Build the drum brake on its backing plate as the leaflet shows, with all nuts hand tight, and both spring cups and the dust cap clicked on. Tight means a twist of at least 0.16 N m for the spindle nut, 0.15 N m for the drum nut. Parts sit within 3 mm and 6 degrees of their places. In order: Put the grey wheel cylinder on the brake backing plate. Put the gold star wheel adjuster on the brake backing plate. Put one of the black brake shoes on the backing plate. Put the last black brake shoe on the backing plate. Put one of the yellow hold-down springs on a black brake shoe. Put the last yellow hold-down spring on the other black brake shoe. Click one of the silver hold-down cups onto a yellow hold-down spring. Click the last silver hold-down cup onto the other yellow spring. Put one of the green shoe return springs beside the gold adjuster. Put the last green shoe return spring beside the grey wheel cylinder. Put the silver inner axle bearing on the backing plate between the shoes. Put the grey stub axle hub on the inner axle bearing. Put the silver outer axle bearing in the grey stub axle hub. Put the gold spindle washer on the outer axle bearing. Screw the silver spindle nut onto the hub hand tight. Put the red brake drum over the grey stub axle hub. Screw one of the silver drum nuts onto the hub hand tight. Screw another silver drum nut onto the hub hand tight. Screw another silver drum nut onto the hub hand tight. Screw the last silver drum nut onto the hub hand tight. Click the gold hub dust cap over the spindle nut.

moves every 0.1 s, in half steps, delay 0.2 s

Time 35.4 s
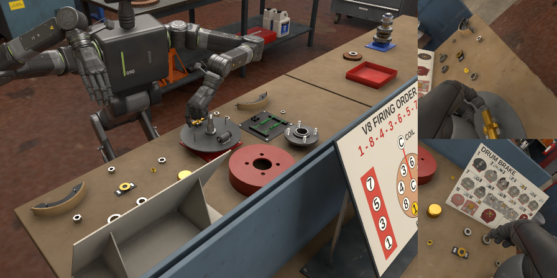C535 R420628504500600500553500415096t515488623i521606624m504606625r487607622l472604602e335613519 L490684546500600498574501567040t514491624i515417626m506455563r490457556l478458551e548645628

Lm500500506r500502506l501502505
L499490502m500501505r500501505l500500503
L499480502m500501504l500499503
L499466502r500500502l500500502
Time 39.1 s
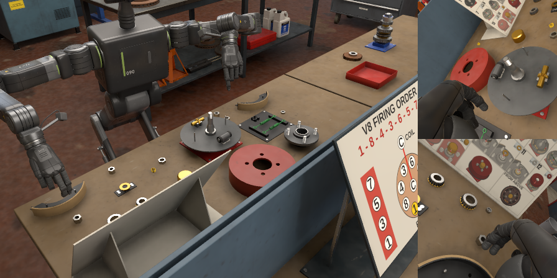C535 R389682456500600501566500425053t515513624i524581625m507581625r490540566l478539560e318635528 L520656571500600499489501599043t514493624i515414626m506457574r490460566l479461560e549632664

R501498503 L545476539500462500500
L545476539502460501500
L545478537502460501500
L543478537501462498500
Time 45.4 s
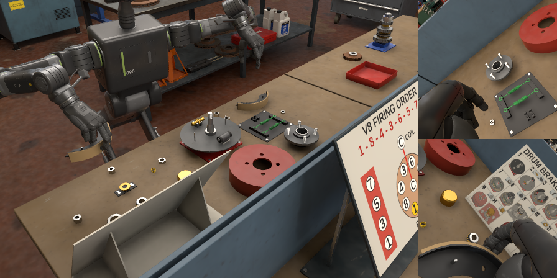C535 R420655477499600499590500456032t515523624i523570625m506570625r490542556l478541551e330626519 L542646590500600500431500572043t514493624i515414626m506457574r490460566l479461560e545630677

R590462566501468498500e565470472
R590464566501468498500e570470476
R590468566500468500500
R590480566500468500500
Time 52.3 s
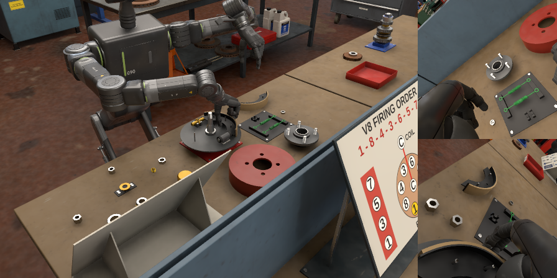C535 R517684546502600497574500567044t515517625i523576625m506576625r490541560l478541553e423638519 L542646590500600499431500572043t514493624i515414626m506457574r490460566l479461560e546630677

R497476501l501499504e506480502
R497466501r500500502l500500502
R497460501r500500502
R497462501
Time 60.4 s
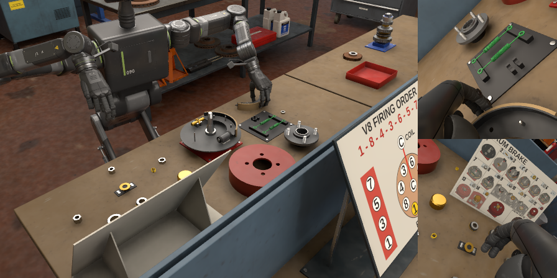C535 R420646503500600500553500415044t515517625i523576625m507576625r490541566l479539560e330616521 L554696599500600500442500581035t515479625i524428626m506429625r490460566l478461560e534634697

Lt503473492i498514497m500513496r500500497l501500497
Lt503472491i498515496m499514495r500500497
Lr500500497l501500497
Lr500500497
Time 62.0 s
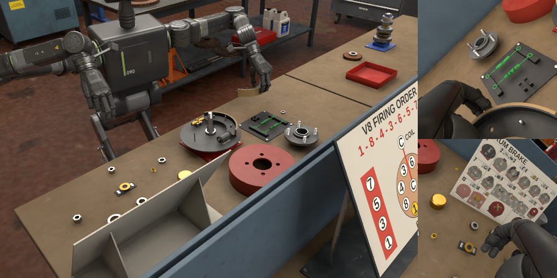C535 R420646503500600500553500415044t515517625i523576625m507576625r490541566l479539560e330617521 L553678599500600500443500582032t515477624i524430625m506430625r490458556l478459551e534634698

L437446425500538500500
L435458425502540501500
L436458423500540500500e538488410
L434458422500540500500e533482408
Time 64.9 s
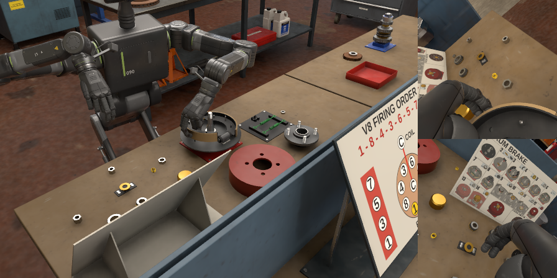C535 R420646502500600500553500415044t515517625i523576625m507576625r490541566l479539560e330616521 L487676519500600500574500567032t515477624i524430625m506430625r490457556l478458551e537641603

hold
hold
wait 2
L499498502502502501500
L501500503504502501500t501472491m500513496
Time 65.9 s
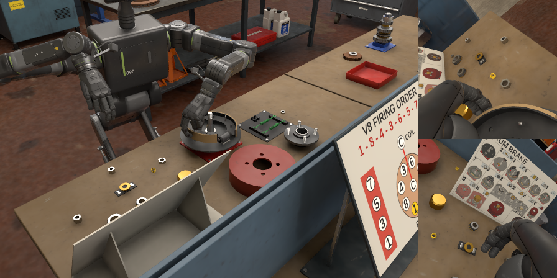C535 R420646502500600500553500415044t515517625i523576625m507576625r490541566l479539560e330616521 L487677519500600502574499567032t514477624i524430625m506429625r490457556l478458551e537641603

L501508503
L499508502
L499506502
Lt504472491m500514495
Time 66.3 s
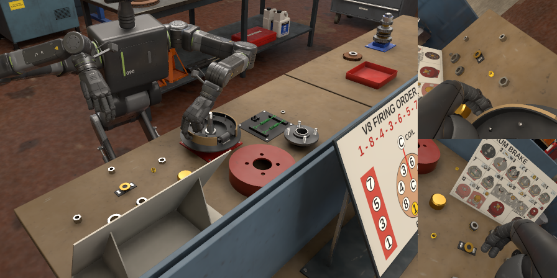C535 R420646502500600500553500416044t515517625i523576625m507576625r490541566l479539560e330616521 L488680519500600502574499567032t513477624i524430625m506429625r490457556l478458551e537643603

hold
hold
L500496504500498500500
L500498504496494499500
L500500504494490498500
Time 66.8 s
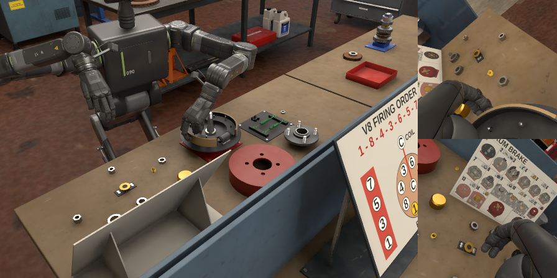C535 R420646502500600500553500416044t515517625i523576625m507576625r490541566l479539560e330616521 L487681519500600502574499567032t514477624i524430625m507429625r490457556l478458551e537643603

L500504504
L499508504t505472491
L499510502
L501510503
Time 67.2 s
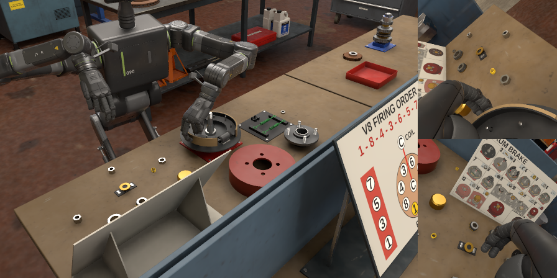C535 R420646502500600500553500416044t515517625i523576625m507576625r490541566l479539560e330616521 L487681520501600500571500570032t514477624i524430625m507429625r490457556l478458551e538643605

L501506503
hold
L501500503
hold
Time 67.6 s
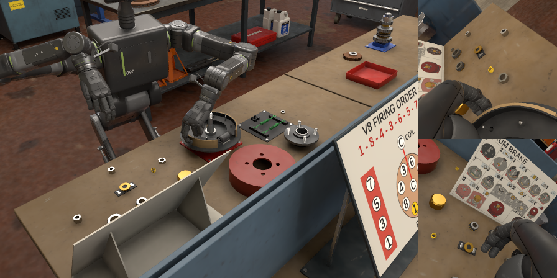C535 R420646502500600500553500415044t515517625i523576625m507576625r490541566l479539560e330616521 L487684519500600500571500570032t515477624i524430625m507430625r490457556l478458551e538645605

hold
L501502503t502483496i498510498m499508498
Lt500497500i500502500m500502500
Lt500501500i500499500m500499500
Lt500501500i500498500m500498500
Lt500501500i500498500m500498500
Lt500502500i500498500m500498500
Lt500505500i500495500m500495500r500502502l501501502
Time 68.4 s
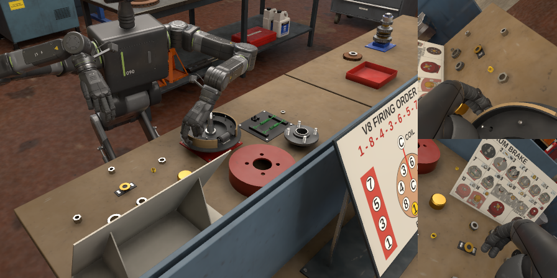C535 R420646502500600500553500415044t515517625i523576625m507576625r490541566l479539560e330616521 L487684519500600500571500570036t515479625i524428626m507428625r490457556l478458551e538645605

Lt500504500i500496500m500496500r500501504l500501503
Lt500502500i500498500m500498500r500502507l501502506
Ll500501503
L501494503r500500504
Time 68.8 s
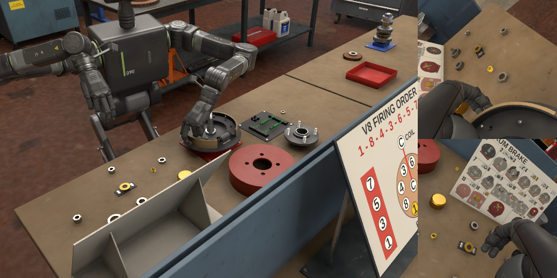C535 R420646502500600500553500416044t515517625i523576625m507576625r490541566l479539560e330616521 L487684520501600500571500570045t515483625i524423626m507423626r490458559l478459553e538645605

L501488503r500500502l500500502
L499478502r500500502
L499468504r500500502
L499462504r500500502l501500502e501476498
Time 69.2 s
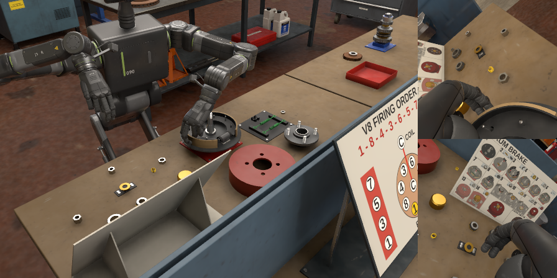C535 R420646502500600500553500416044t515517625i523576625m507576625r490541566l479539560e330616521 L487683520501600500571500570045t515483625i524423626m507423626r490459563l478460556e538645605

L501462503r500501501
L501470503
L501482503l500501501
hold
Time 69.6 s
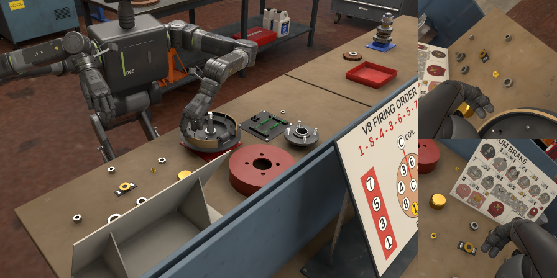C535 R420646502500600500553500415044t515517625i523576625m507576625r490541566l479539560e330616521 L487676520501600500571500570045t515483625i524423626m507423626r490460566l479460559e538641604

hold
hold
L486486492499494502500t500495500i500505500m499505500
L468474478499488502500t500494500i500506500
L441470459500478500500i500506500m500506500
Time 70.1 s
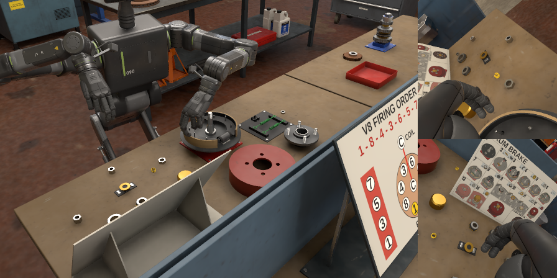C535 R420646502500600500553500415044t515517625i523576625m507576625r490541566l479539560e330616521 L487675519500600500571500571045t515483625i524424626m507423626r490460566l478461560e538640604

L420478447500470500500t500495500i500505500m500505500
L409494438500466500500t500499500i500502500m500501500e441472431
L409510438500466500500t500494499i499504499m500503499r500500499l501500499e435478431
L412530439498468499500t500498500i500501500m500502500r500499500l501500500e431492436
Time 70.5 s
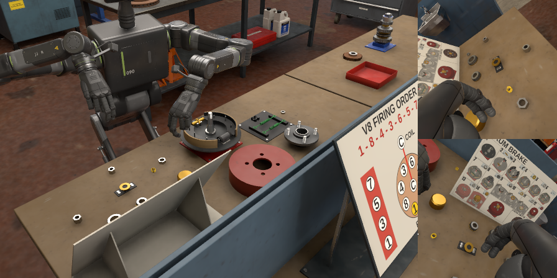C535 R420646502500600500553500415044t515517625i523576625m507576625r490541566l479539560e330616521 L475670510500600500559500581030t515477625i524431626m506431626r490460566l478461560e532636596

L419550444498470499500t500497499i500502499m500502499e429510441
L434568454497474501500t500501500i500499500m500500501r500500501e437524453
L451582467497480501500m500499500e449536465
L473576483t500501500
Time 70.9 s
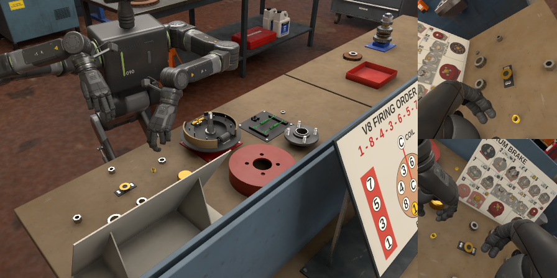C535 R420646502500600500553500415044t515517625i523576625m507576625r490541566l479539560e330616521 L458677498500600500540500592025t515473624i524434625m506433625r490459566l479461560e519634583

L490560494500496500500
L499532502
Lm500501500
hold
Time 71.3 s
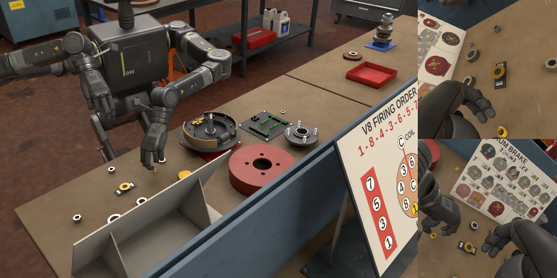C535 R420646502500600500553500416044t515517625i523576625m507576625r490541566l479539560e330616521 L452691494499600500534500594027t515474624i524432625m506432625r490460566l479461560e512641578

L501498503
hold
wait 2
L501502503498500499500
L501506503
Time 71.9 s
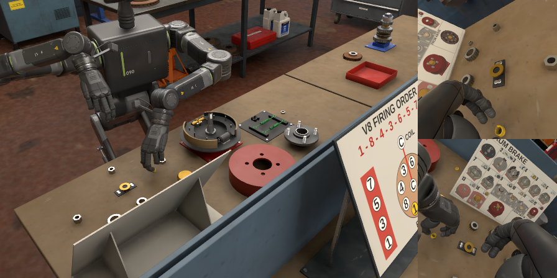C535 R420646502500600500553500416044t515517625i523576625m507576625r490541566l479539560e330616521 L452692494500600500534500594026t515474624i524432625m506433625r490460566l479461560e512642578

L501510503
L501510503
L500512504
L499510504
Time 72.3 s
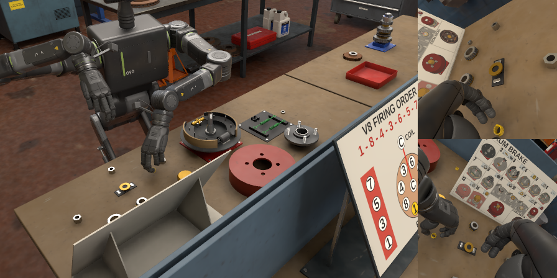C535 R420646502500600500553500415044t515517625i523576625m507576625r490541566l479539560e330616521 L452694494500600500534500594026t515474624i524432625m506433625r490460566l479461560e512642578

L499510502
L501508503
L501510503
L501510503
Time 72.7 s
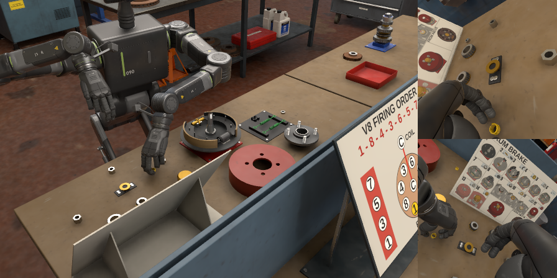C535 R420646502500600500553500416044t515517625i523576625m507576625r490541566l479539560e330616521 L452697494500600500534500594026t515474624i524432625m506433625r490460566l479461560e511644578

L501510503
L501498503
Lt500495499i500502499m500502499r500500498l500500499
Lt500494499i500503499m500503499r500500497l500500497
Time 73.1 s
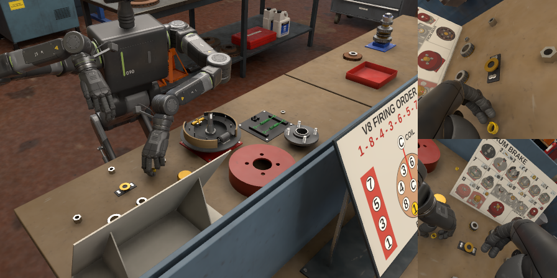C535 R420646503500600500553500416044t515517625i523576625m507576625r490541566l479539560e330616521 L452698494500600499534501594027t515474624i524432625m506433625r490460566l479461560e511645578

Lr500500497
Lr500500497l501500497
Lt500498500i500501500r500500497
Lt500503501i500499501m500501501r500500503l500500503
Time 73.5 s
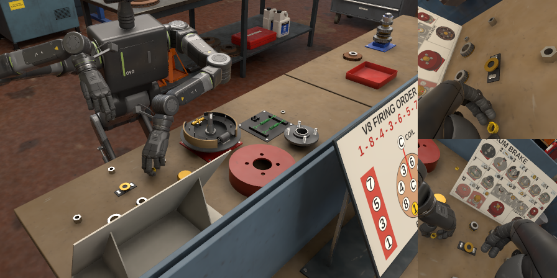C535 R420646502500600500553500415044t515517625i523576625m507576625r490541566l479539560e330616521 L452698494500600500534500594018t515469623i524435624m506435624r490460563l479461557e511645578

Lt500500501i500501501m500503501
Lt500499501i500502501m500503501
Li500504500m500504500
Lt500497500i500505500m500505500
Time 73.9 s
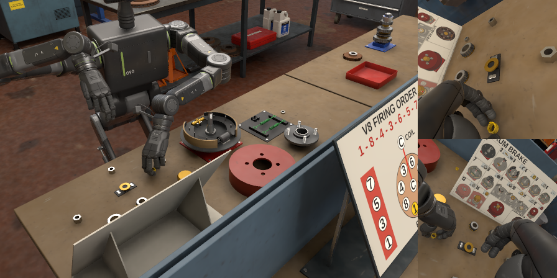C535 R420646502500600500553500416044t515517625i523576625m507576625r490541566l479539560e330616521 L452698494500600500534500594018t515469624i524435625m506437625r490460565l479461559e511645578

Lt500496500i500505500m500505500
Li500505500m500505500
Lt500501500i500505500m500505500
Lt500498499i500501499m500501499
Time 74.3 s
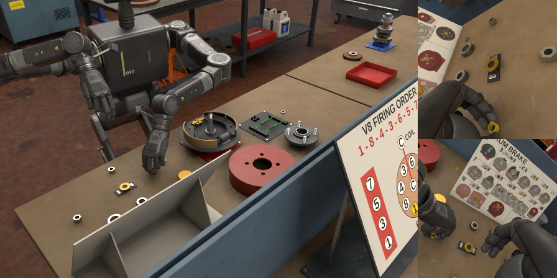C535 R420646502500600500553500416044t515517625i523576625m507576625r490541566l479539560e330616521 L453698494500600500534500594010t515467624i524440626m506443626r490460566l479461560e511645578

Lt500493498i499502499m500501499r500500499l500500499
Lt501490498i499502499r500500497l501500497
Lt501492498m500502499
Li499504499r500500497l501500497
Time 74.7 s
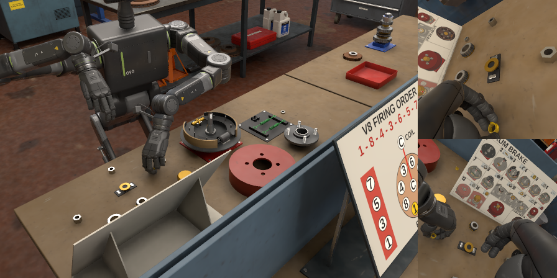C535 R420646502500600500553500415044t515517625i523576625m507576625r490541566l479539560e330616521 L452698494500600500534500594008t515466624i524441625m506444625r490460565l479461559e511645578

Lr500500497l500500498
Ll500500498
Lr500500497l500499498
L501492503
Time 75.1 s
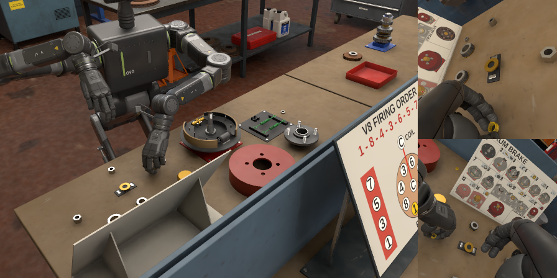C535 R420646502500600500553500416044t515517625i523576625m507576625r490541566l479539560e330616521 L452698494500600500534500594008t515466624i524441626m506445625r490460561l479461555e511645578

L501482503
L499462502t501495499r500499499l500499499
L499442502t501496499m500501499r500498499
L502420505
L507400509500498500500m500501500r500499501l500500501
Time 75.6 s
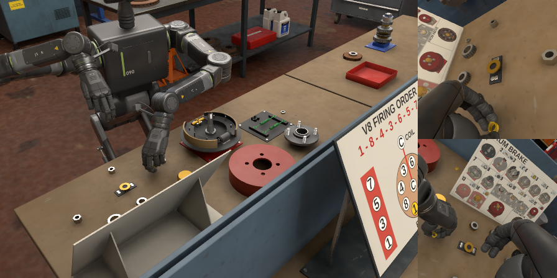C535 R420646502500600500553500415044t515517625i523576625m507576625r490541566l479539560e330616521 L453695494500600500533500594008t515465624i524441626m506445625r490460559l479460553e512644578

L520394519500492500500e517438511
L540400535500486500500
L560416550500478500500
L572432561500474500500
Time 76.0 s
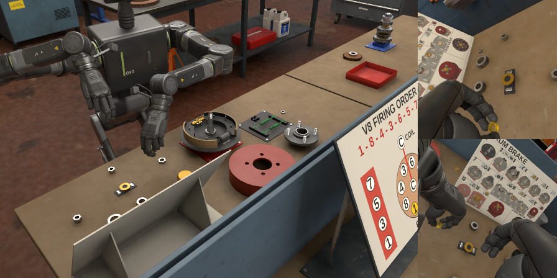C535 R420646502500600500553500416044t515517625i523576625m507576625r490541566l479539560e330616521 L454677496500600499532501595008t515466624i523441626m506444625r490458559l478459554e514634579

L580440564502472501500t501494498i500505498m500502499
L581444567502470501500t501493498r499500499l500500499e556464559
L581450567502470501500e551464561
L584458570501468498500m500502499r500499498
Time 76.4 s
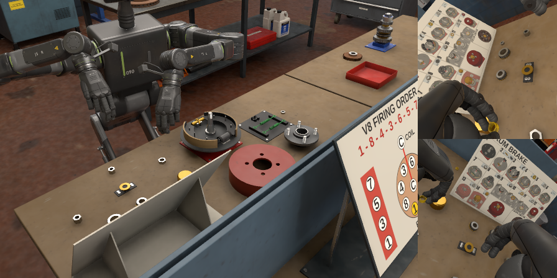C535 R420646502500600500554500416044t515517625i523576625m507576625r490541566l479539560e330616521 L467662507500600499515501599008t515466624i524441626m506445625r490458559l478459554e525626589

L588470572501468498500l501500499
L591488575502468501500
L591506575502468501500
L591520573502466501500e543506582
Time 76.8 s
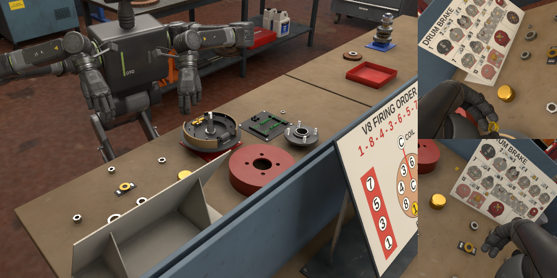C535 R420646502500600500553500416044t515517625i523576625m507576625r490541566l479539560e330616521 L484654520501600499494501600007t515465624i525441625m506445625r490458558l478459553e536620603

L588528572502468501500
L588530572500468500500
L579542566501470498500
L568558555503474499500
